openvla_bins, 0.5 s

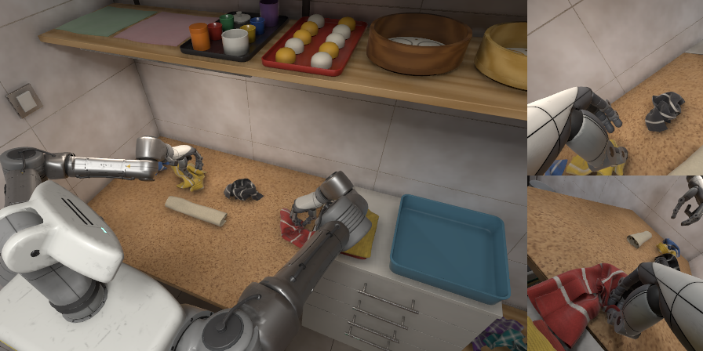R 152 182 1230, 5 72 69, -99 -6 14, 0, tips 18 47 130, 25 65 134, 7 62 132, -11 46 61. L -267 -18 1240, 19 68 70, -49 69 -54, 32, tips 15 -26 134, 26 -75 135, 7 -75 135, -11 -44 71. Base. Camera 1806, -5 -72 -69

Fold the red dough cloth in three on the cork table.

123 128 129 128 128 128 0 128 130 128 128 127 128 128 126 127 128 128 128 128 128 128 128 128 128 80 128 128 128 128 128 128 128 128 128 128 128 128 128 128 128
